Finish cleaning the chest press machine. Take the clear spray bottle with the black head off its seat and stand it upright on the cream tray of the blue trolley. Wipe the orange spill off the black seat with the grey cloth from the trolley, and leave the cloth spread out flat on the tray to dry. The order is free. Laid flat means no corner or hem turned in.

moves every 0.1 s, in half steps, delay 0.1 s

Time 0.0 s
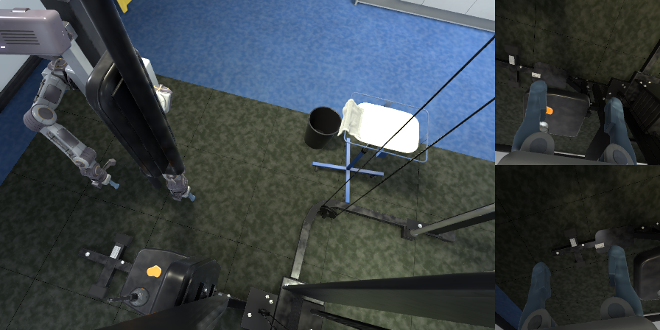C566 R341830368500600500596500471072e312732398 L437810348500600500596500471072e420704378

hold
R500504500 L500504500
R500512500e500512500 L500512500e500512500
R500526500e500526500 L500526500e500526500
R500542500e500542500 L500542500e500542500
R500554500e502554500 L500556500e500554498
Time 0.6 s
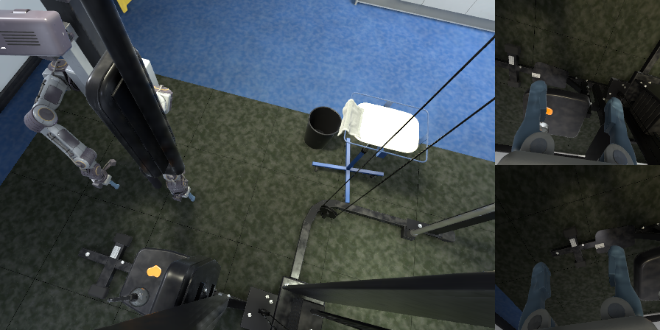C566 R341833368500600500596500471072e312735398 L437814348500600500596500471072e420707378

R500564500e502562500 L500564500e502562496
R500566500e502564500 L500564500e502562496
R500562500e500560500 L500560500e500560498
R500558500e500558500 L500558500e500558500
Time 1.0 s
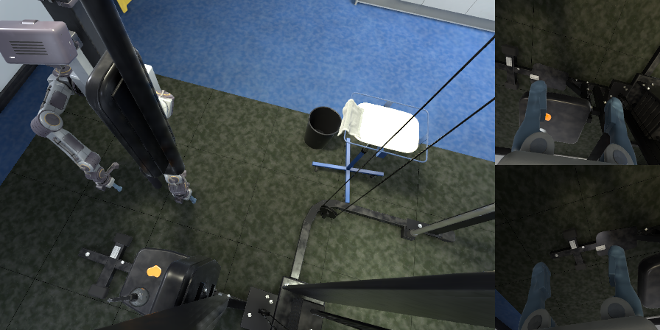C566 R341844368500600500596500471072e312745398 L437824348500600500596500471072e420717377

R500558500e500558500 L500560500e500560500
R500558500e500558500 L500560500e500558500
R500558500e500558500 L500558500e500558500
R500556500e500556500 L500556500e500556500
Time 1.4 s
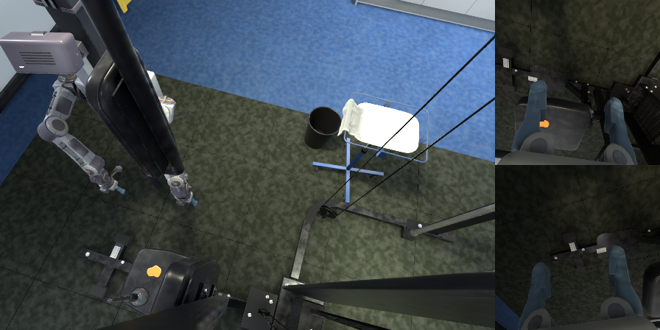C566 R341852368500600500596500471072e312755398 L437832348500600500596500471072e420727377

R500554500e500554500 L500554500e500554502
R500556500e500556500 L500556500e500556500
R500556500e500556500 L500554500e500556500
R500554500e500556500 L500554500e500554500
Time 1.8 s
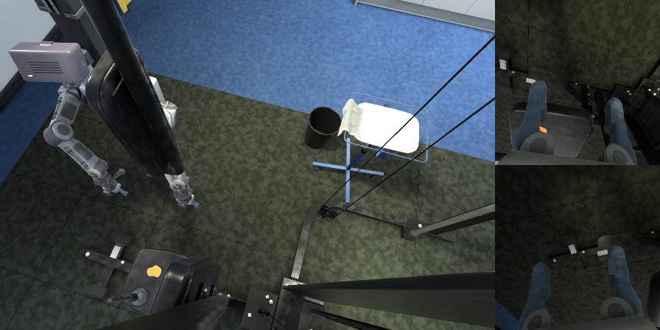C566 R341861368500600500596500471072e312764398 L437842348500600500596500471072e420736377

R500552500e500554500 L500552500e500552502
R500546500e498548500 L500546500e498548504
R500536500e498538502 L500536500e498540506
Re498522502
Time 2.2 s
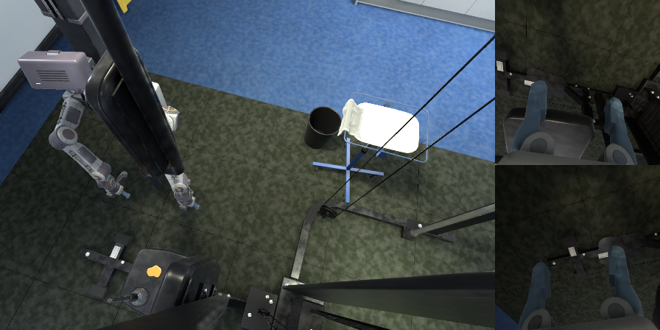C566 R341870368500600500596500471072e312772398 L437850348500600500596500471072e420744378

L500510500
hold
R500502500
hold
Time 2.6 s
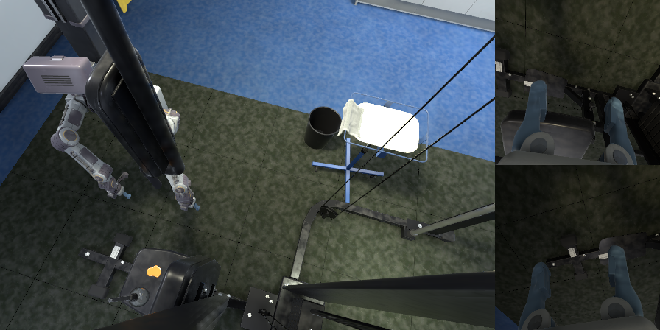C566 R341871368500600500596500471072e312773398 L437851348500600500596500471072e420745378

hold
B498500499
B491498494
B481495487
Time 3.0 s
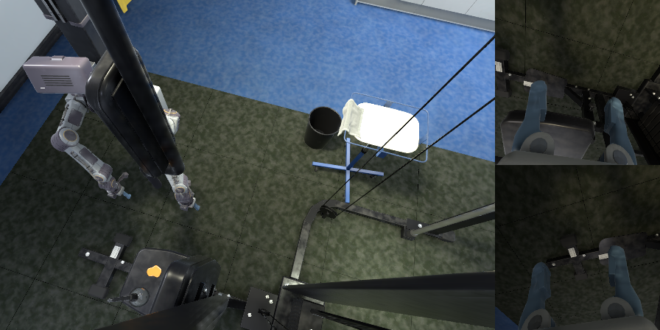C566 R341871368500600500596500471072e311773400 L437851348500600500596500471072e419745379

B470493479
B461491472
B452490466
B445488462
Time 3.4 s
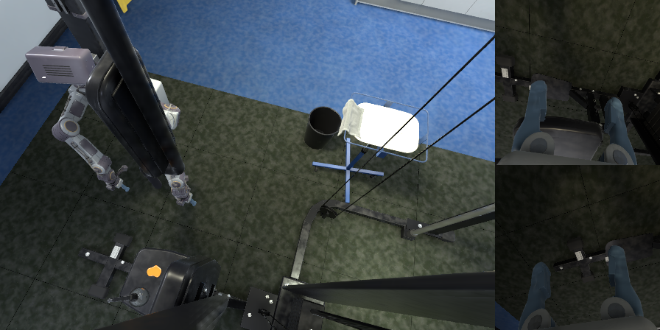C566 R335871388500600500593500463072e308773421 L429851359500600500593500463072e414745391

B440487458
B436489456
B434490454
B434488454
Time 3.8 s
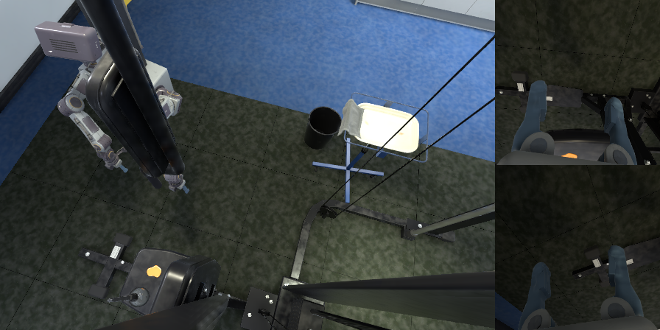C566 R330871416500600500588500453072e308773456 L420852377500600500588500453072e409745413

B436487455
B440487458
B445488462
B452490467
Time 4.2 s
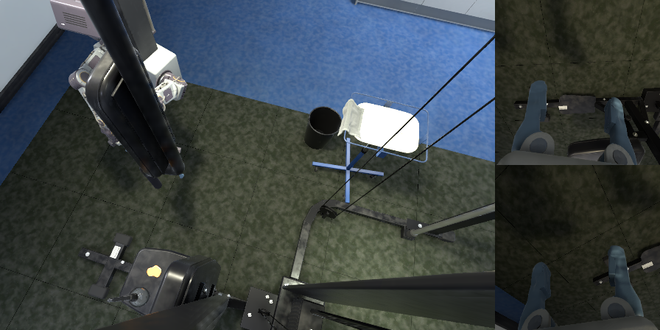C566 R328871452500600500580500441072e311773490 L412852401500600500580500441072e406745435

B460492472
B470493478
B480495485
B491498493
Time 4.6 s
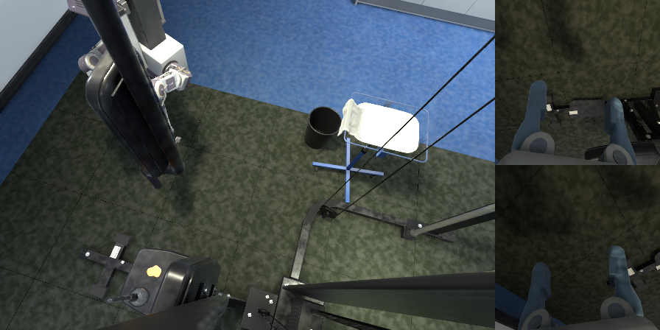C566 R330871468500600500576500436072e315773508 L410852412500600500576500435072e406745446

B500501497
B508506496
B515511492
B522516488
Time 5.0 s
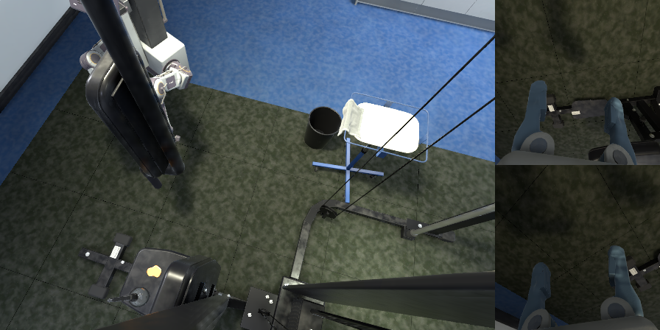C566 R329871467500600500575500434072e315773506 L408852408500600500575500434072e405745443

B529521485
B535526481
B540529477
B545532475
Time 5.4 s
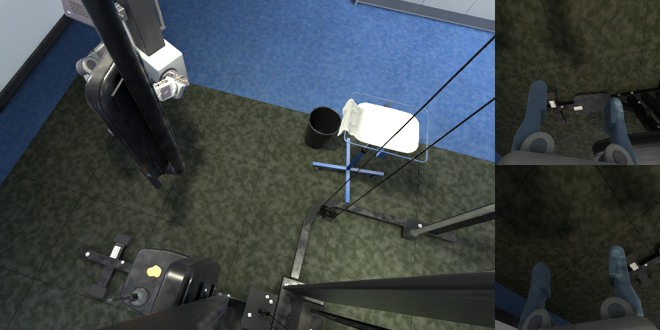C566 R323871452500600500571500430072e311773492 L399852389500600500571500430072e398745424

B549536473
B553538471
B556539470
B557540469
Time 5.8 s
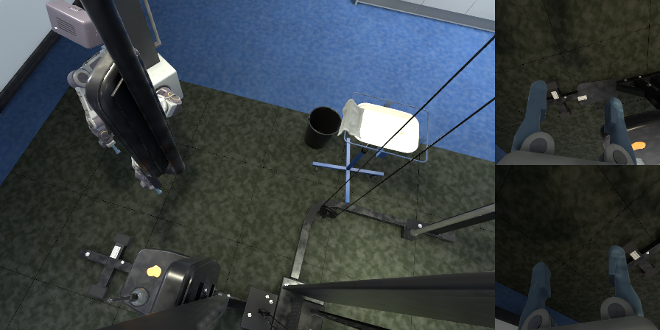C566 R313871430500600500565500424072e305773471 L383852361500600500565500424072e385745396

B557541468
B557541468
B556540470
B554538471
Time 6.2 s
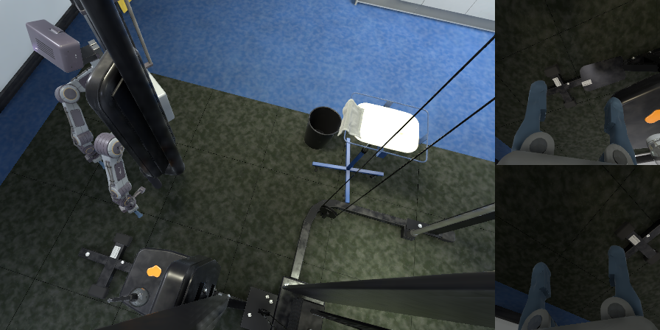C566 R301871410500600500559500419072e295773449 L365852336500600500559500419072e368745367

B551536472
B546533474
B541530477
B536526480
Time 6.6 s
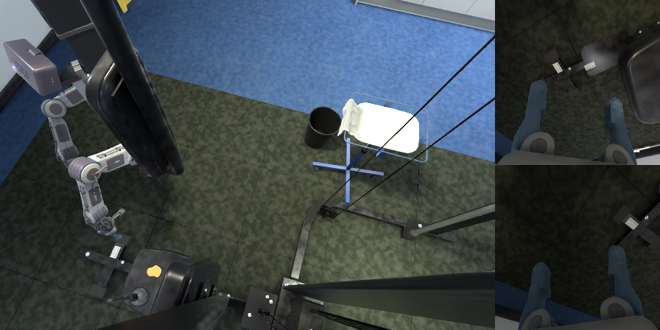C566 R287871390500600500551500414072e286773432 L344851310500600500551500414072e352745344

B531522483
B524518487
B517513491
B510508494
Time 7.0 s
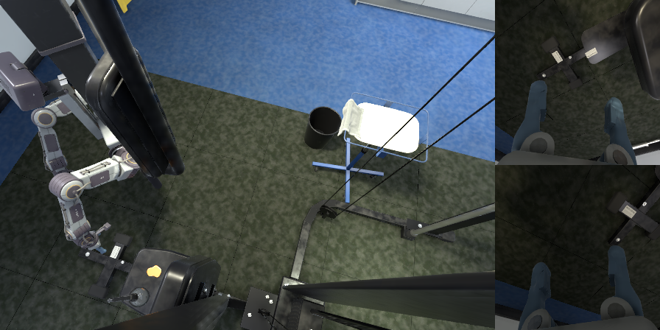C566 R279871380500600500547500412072e280773423 L333851298500600500547500412072e342745332

hold
hold
hold
hold
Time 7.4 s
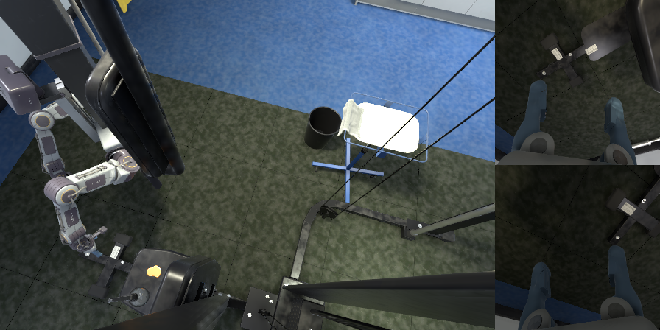C566 R279871380500600500547500412072e280773422 L332852298500600500547500412072e342745331

hold
hold
hold
R505480510500496500500 L519482485500504502484
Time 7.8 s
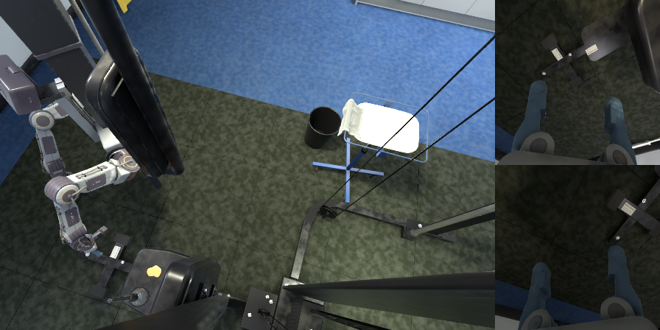C566 R279871380500600500547500412072e280773422 L332852298500600500547500412072e342745331

R509456519500490500500 L540462464498508504500
R516426533500484500500 L563438442498512508500
R521406543500480500500 L578424431496514508500
R523392551500476500500 L586416425497518510500
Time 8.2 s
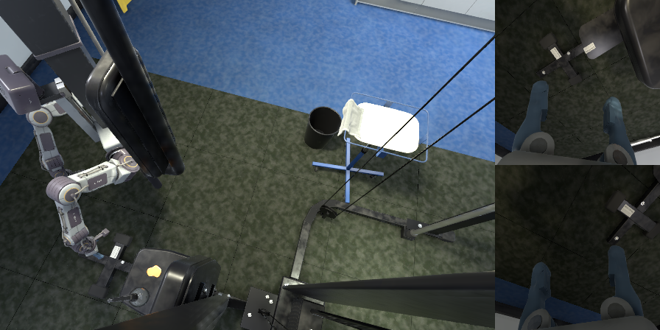C566 R281862384499600499553500415072e279764427 L340843290496600499542501409057e349741330

R523386553502476500500 L589416421497518510500
R523384555502474500500 L593418416497518510500
R525384553502474498500 L597424414496518508500
R525386555502474498500 L601436410497520510500
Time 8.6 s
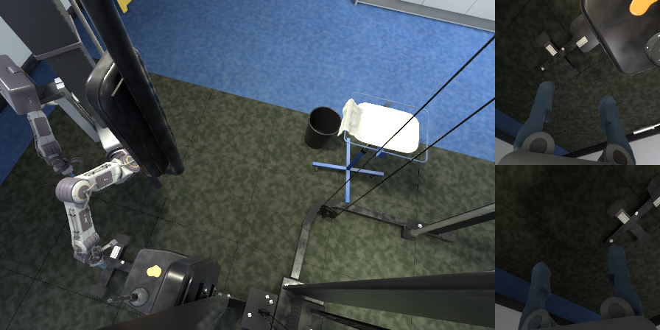C566 R284843393499600499565500424072e280748438 L355830277490600498533501405056e361737328

R525386555502476498500 L605448408497522510500
R525386555502476500500 L608462403497522512500
R525386553502476500500e533436590 L610472401495522512500
R525388553502476500500e535446590 L612484401495522512500
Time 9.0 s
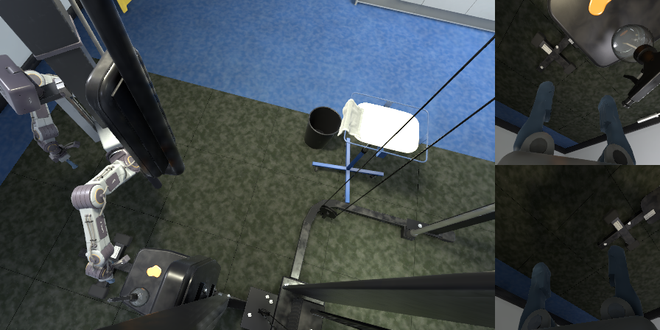C566 R288827400499600499573500432072e285735452 L369823263484599498522502403056e376742320

R523392551502476500500 L610492403495522510500
R519410543502480498500 L595496416494520508500
R514432533504484498500 L578498433496514506500
R509460519 L550500457496508504500
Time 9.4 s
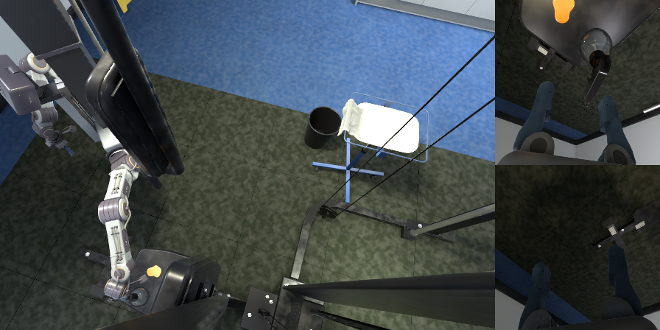C566 R292809409500600499582500442072e290729465 L387821248478597499509501400056e392758312

hold
hold
R500498500500500500500
hold
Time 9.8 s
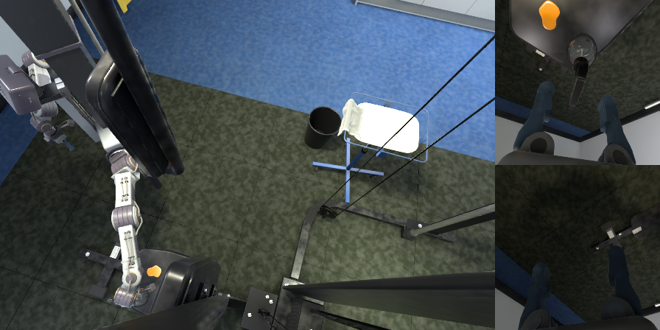C566 R292807410500600500583500444072e292728466 L390821245477597498507500400056e395763311

hold
L488522499500498500494
L476546497500496500500
L468564496500494500500
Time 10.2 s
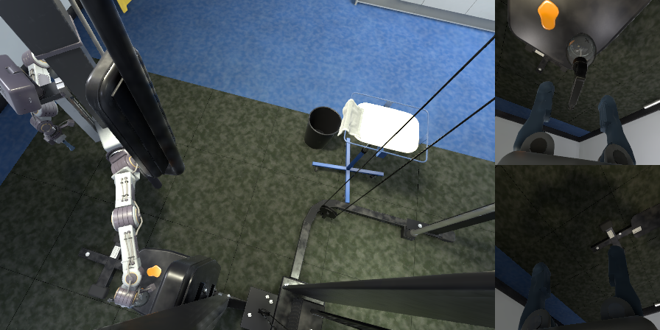C566 R292807410500600500583500444072e292728466 L390823244477597498508500400056e394764311

L468570496
L474568496
L480564497
L484558497
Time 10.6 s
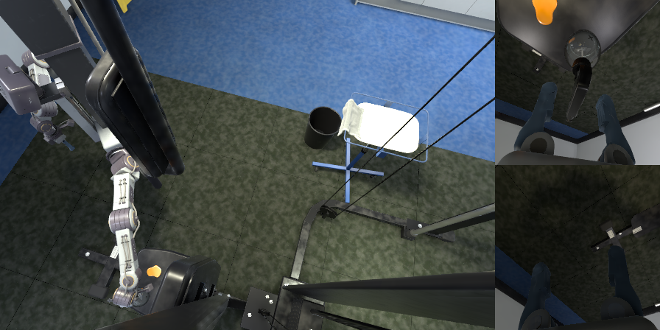C566 R292806410500600500583500444072e292728466 L385834244477597498510500401050e391768309

L486552499
L490536499
hold
hold
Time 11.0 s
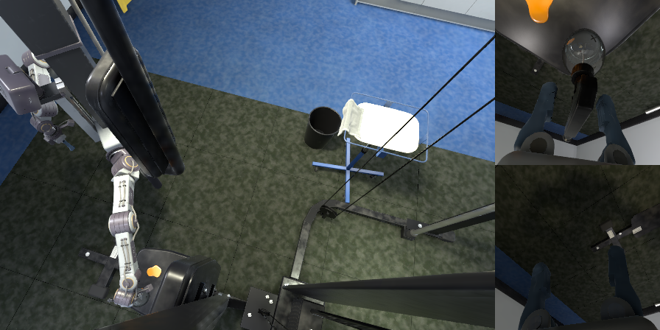C566 R292806410500600500583500444072e292728466 L382842244477597498510500401050e389772307

L500502500500498500460
L500502500500498500460
L500500500500500500460
L500500500500500500460
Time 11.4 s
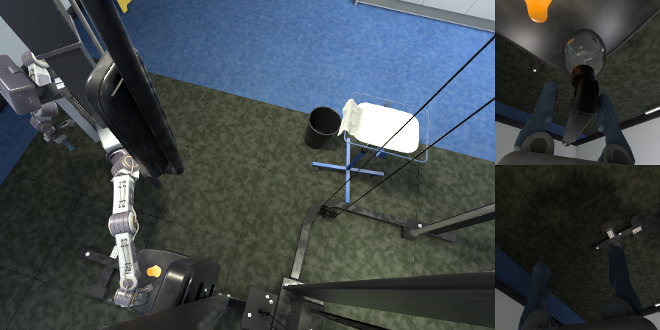C566 R292807410500600500583500444072e292728466 L382842244477597497511500401040e389772307

L500500500500500500464
hold
L500500500
hold
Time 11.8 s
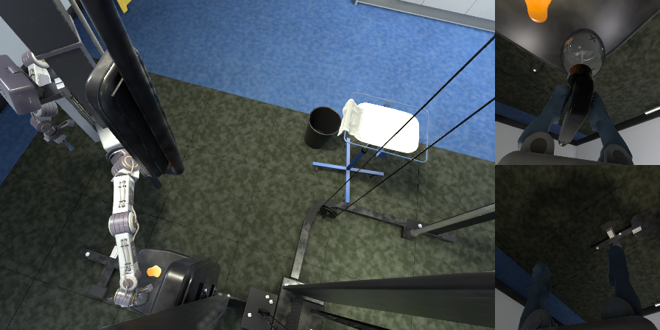C566 R292807410500600500583500444072e292728466 L382842244477597497511500401019e389772307

hold
hold
hold
hold
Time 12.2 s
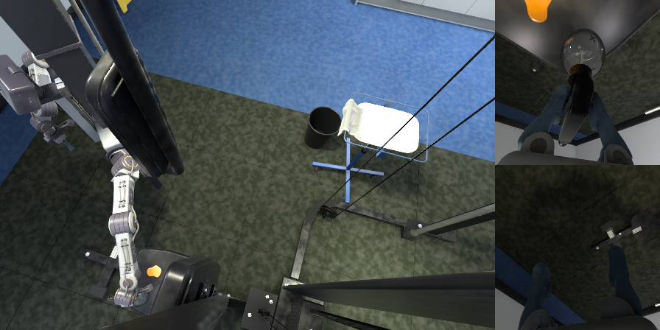C566 R292807410500600500583500444072e292728466 L382842244477597497511500401019e389772307

L500472500
L500446500
L496420502
L489410509
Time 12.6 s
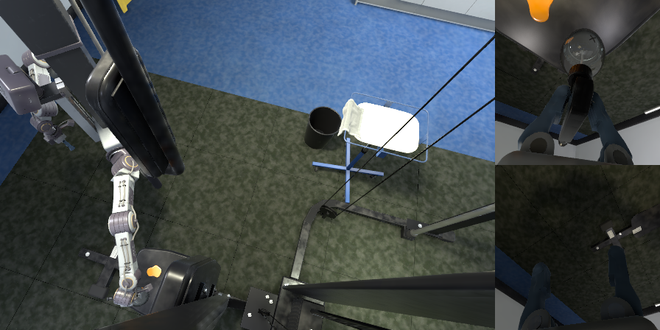C566 R292807410500600500583500444072e292728466 L382837244477597497511500401019e389768308

L467414526500504500500
L445422547500506500500
L420436569500508500500
L403448582500510502500
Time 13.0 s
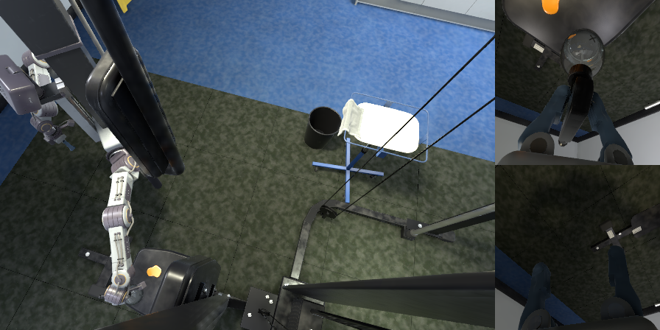C566 R292807410500600500583500444072e292728466 L377824248477597497509499400019e385753313

L393456593502512502500
L389462595502512500500
L390462597502512500500
L388464597502512500500
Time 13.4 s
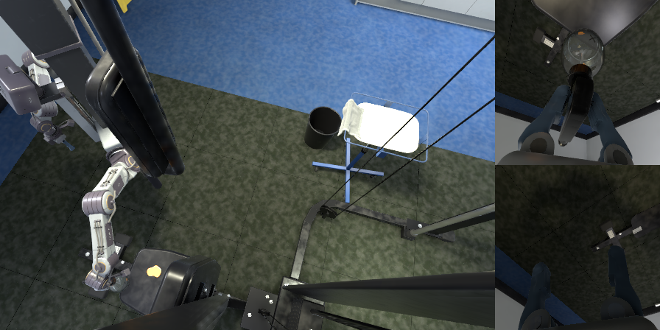C566 R292807410500600500583500444072e292728466 L358816264476597499502499400019e372739323

L388464597502512500500
L388464597502512500500
L388464597502512500500e458458575
L388464597502512500500
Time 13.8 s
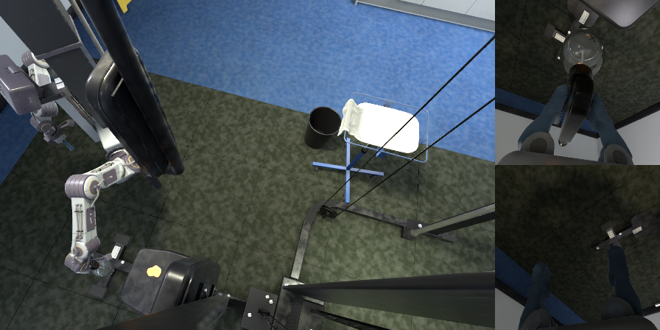C566 R292807410500600500583500444072e292728466 L340810280476597501496500400019e363731335

L388462597500512500500
L386462597500512500500
L386464597500512500500
L386464597502512500500
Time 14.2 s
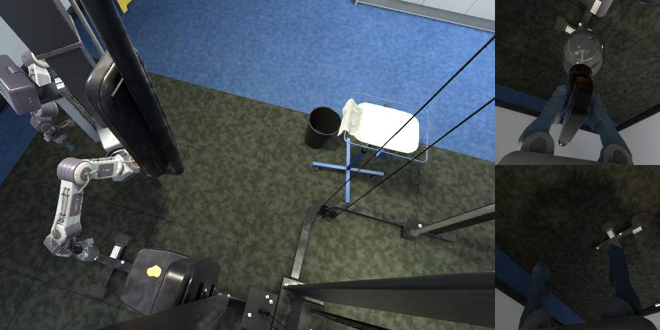C566 R292807410500600500583500444072e292728466 L321804295477597502490500400019e358726347

L388464597502512502500
L388464597500512502500
L388464597500512502500
L386464597500512500500
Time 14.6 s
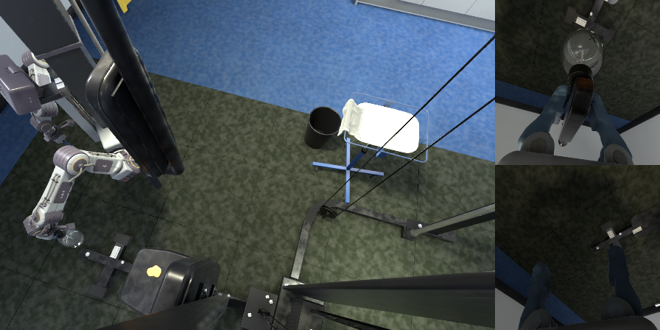C566 R292807410500600500583500444072e292728466 L304799310477597504484500401019e354725355

L386462597500512500500
L386464597500512502500
L386464597500512502500
L388464597502512502500
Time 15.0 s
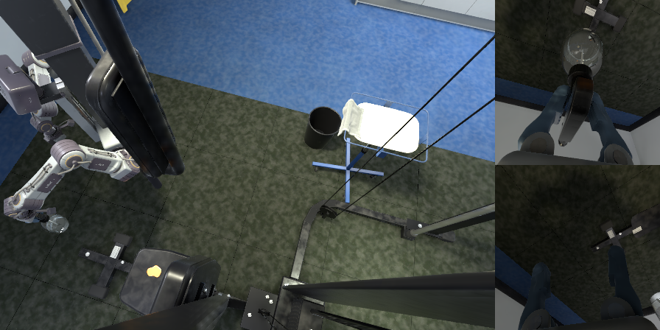C566 R292807410500600500583500444072e292728466 L288793324477597505478500402019e349726359

L397466588502512502500
L408470578502510502500
L429476560500508502500
L449484545
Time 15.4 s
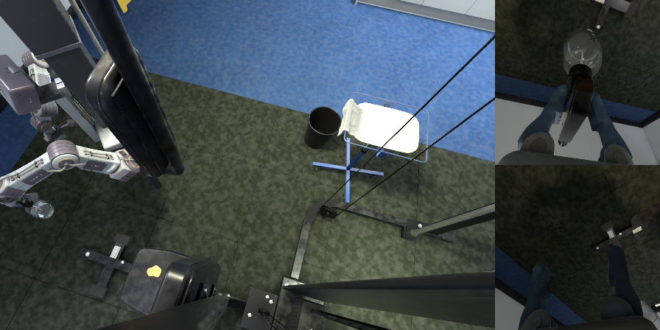C566 R292807410500600500583500444072e292728466 L272788337478597506473500404019e342730359

L470490528
hold
hold
hold
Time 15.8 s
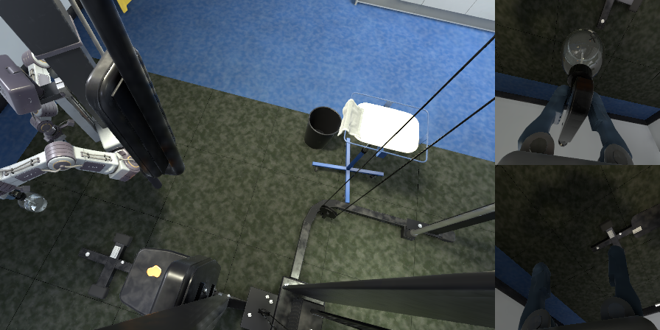C566 R292807410500600500583500444072e292728466 L267787342477597507471500404019e340731359

hold
B498500502
B494499506
B488497512
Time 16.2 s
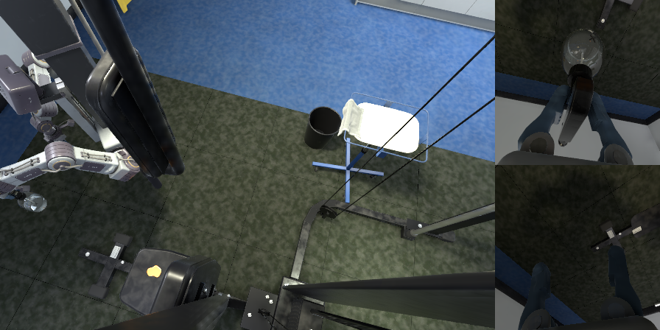C566 R293806410500600500583500444072e292728466 L268787342477597506472500404019e342731359

R502500502 B481496520
L502500502 B474495527
B468493533
B462492539
